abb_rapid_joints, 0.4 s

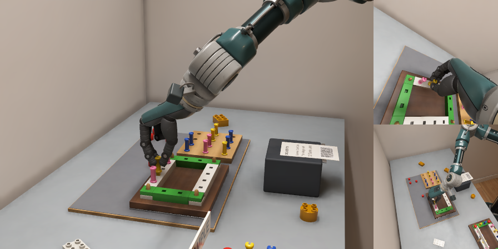R joints 49 108 -79 107 47 -55 96, 327 -622 76, 1 -4 -100, 34 -94 4, 1, tips 14 38 124, 24 54 125, 7 54 125, -10 43 58, -21 41 53. Torso joints 669. Base. Camera 829 74 443, -60 -73 -33, -77 64 0
MoveAbsJ [49.1,108.0,-78.7,107.2,46.7,-54.6,95.9], vmax, fine, tool0;
g_MoveTo 1.3;
Set_thumb [14.4,37.9,124.1];
Set_index [24.3,54.4,125.1];
Set_middle [6.7,54.1,125.1];
Set_ring [-9.8,42.6,57.9];
Set_little [-21.3,40.9,52.8];
Set_torso [668.9];
Set_base [0.0,0.0,0.0];

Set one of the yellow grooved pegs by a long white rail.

MoveAbsJ [48.7,107.3,-79.7,106.8,45.5,-53.9,97.2], vmax, fine, tool0;
g_MoveTo 0.0;
Set_thumb [17.4,42.9,123.1];
Set_index [22.3,50.4,124.2];
Set_middle [6.7,52.8,124.5];
Set_ring [-9.8,41.6,58.9];
Set_little [-20.9,40.9,53.0];
